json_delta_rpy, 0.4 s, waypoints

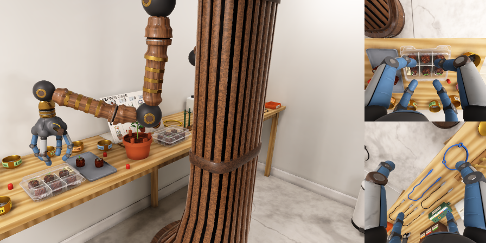R 280 -777 257, 1 0 -100, 100 -7 1, 195, tips 0 -110 179, 109 0 179, 0 109 179, -109 0 179. L 357 588 169, 0 0 -100, -70 72 0, 70, tips 0 45 179, 44 0 179, 0 -45 179, -45 0 179. Base. Camera -740 989 702, 64 -70 -33, -73 -68 3

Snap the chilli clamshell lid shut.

{"done": true}
